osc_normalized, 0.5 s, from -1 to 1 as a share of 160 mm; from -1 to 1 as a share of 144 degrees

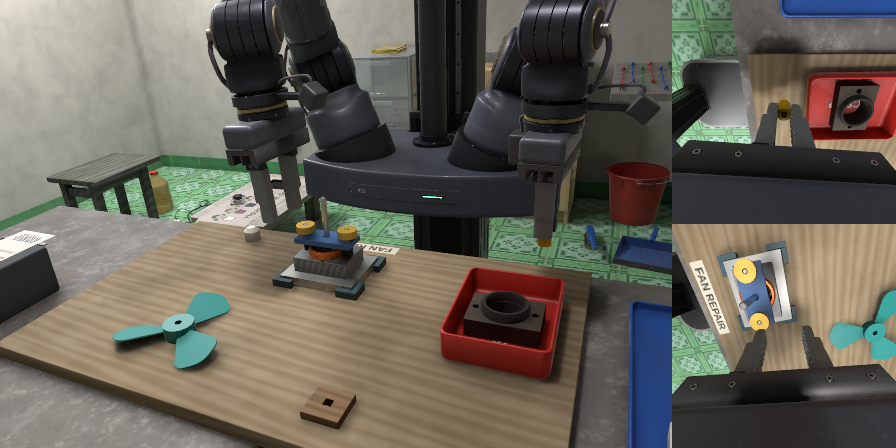R 490 -46 130, 1 7 -100, 100 -10 0, 42. L 402 274 103, 0 0 -100, 100 -9 0, 15. Base. Camera 1042 336 386, -80 -44 -40, -44 89 -9

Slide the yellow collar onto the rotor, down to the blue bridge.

[0.713, -0.278, -0.214, -0.016, -0.009, 0.246, 0.13, 0.153, -0.754, 0.285, 0.002, -0.001, 0.079, 1.00, 0.000, 0.000, 0.000]
